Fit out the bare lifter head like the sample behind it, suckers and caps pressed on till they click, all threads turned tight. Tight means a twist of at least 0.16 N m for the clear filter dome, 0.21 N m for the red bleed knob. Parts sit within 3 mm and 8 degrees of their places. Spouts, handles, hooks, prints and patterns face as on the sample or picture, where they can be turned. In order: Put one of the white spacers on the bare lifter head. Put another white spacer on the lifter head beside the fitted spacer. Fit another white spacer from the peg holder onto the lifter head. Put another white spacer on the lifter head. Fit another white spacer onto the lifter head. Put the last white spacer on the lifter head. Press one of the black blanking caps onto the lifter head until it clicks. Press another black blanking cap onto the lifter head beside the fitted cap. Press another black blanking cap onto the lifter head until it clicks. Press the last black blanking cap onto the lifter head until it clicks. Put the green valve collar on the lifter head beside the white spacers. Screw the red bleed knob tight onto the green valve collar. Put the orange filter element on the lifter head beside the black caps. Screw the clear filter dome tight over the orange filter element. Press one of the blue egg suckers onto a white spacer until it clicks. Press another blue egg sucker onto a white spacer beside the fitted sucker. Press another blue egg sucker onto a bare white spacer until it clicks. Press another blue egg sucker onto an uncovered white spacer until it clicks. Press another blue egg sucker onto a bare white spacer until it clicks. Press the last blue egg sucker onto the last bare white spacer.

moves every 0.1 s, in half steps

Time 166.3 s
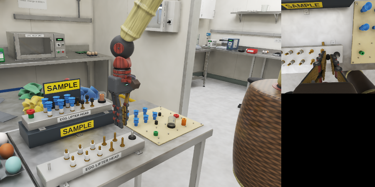C518 R487587442501600500576499565013e547434426

R432494447
R447504460
R471512477
R488512490
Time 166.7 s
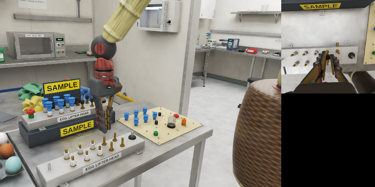C518 R472587431501600500576499565013e541439421

R500508498
hold
hold
hold
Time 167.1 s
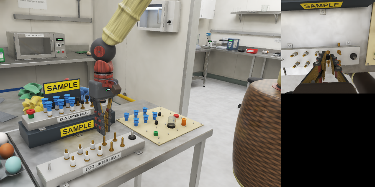C518 R472589431500600500576500565013e541440421

R504504498
R504512500
R504516500
R502514500
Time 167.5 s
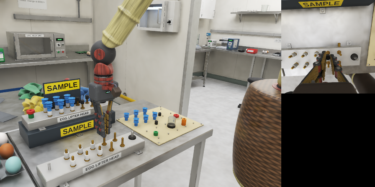C518 R472591431500600500576500565013e540442422

R504512500
R504510500
R504514500
R502518498
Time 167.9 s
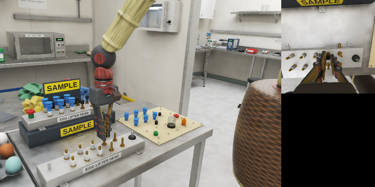C518 R472594431500600500576500565013e539444422

R504524498
R504530498
R504532500
hold
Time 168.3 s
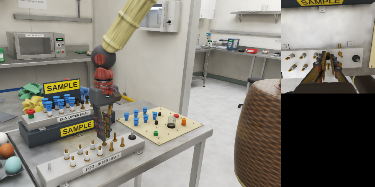C518 R472594431500600500576500565013e538446422

hold
R504518500
R504506498
R504498498
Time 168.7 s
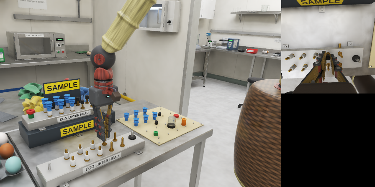C518 R472595431501600500576500565013e538446422

R504492498
hold
hold
R504490500500500502514
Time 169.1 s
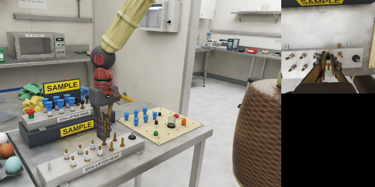C518 R472595431500600500576500565013e539445422

hold
hold
hold
hold
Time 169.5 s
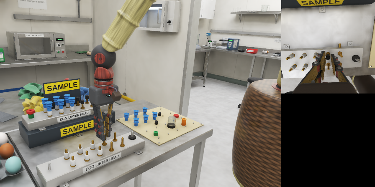C518 R472594431500600500576500566021e539444422

hold
hold
hold
R502490498
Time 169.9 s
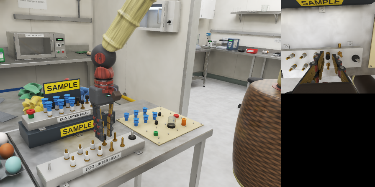C518 R472594431500600500576500565027e539444422

R504476498
R514466513
R533464533
R552474556
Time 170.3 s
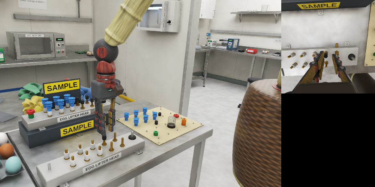C518 R474589434500600500576500565027e542439423

R563486572
R571498581
R575506581
R573506581
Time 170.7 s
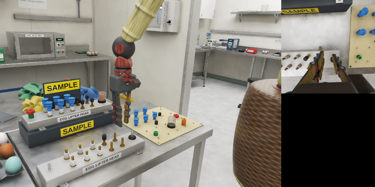C518 R488588450499600500576501565027e549434433

R573506581
R573506581
R575506583
R575506583
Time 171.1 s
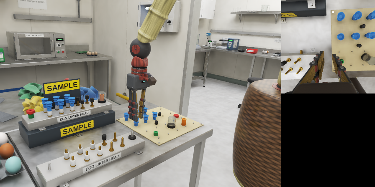C518 R503590468499600500576501566027e556433444

R573506581
R569506579
R569508577
R560514566
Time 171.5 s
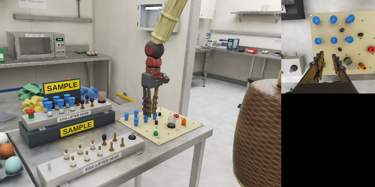C518 R518592485500600499576501566027e563433455

R548520552
R531522533
R517518517
R508512506
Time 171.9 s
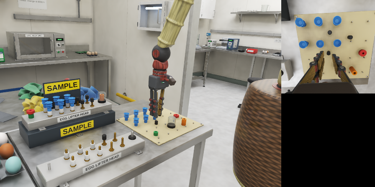C518 R525597493500600500576500565027e565436462

hold
hold
hold
R502512498
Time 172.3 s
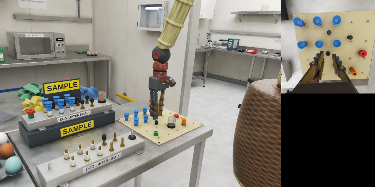C518 R525598494500600500576500566027e565437462

R502530500
R502540500
R502536500
R504522498
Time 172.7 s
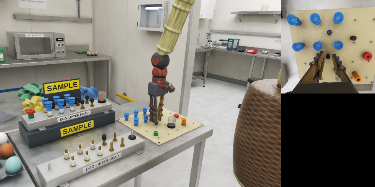C518 R525606494500600500576500566027e562443464

R504508498
hold
R504498498
R502498500500500500473
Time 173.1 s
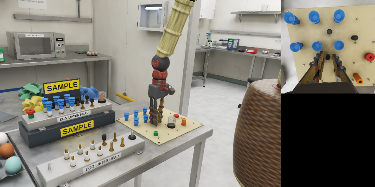C518 R525607494500600500576500566027e562444464

hold
hold
hold
hold
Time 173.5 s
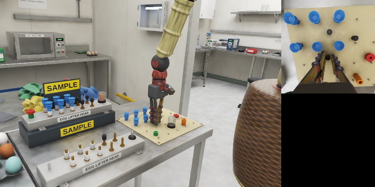C518 R525607494500600500576500566015e562444464

hold
hold
hold
hold
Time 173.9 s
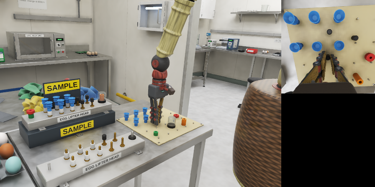C518 R525607494500600500576500566014e562444464

hold
hold
hold
R502482498
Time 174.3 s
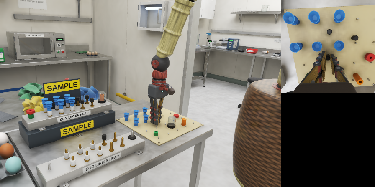C518 R525607494500600500576500566013e562444464

R500464494
R487446475
R474438453
R457446430
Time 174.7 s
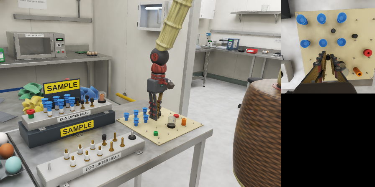C518 R522598489500600501576500565013e563437459

R447460414
R443474408
R441478408
R443480408
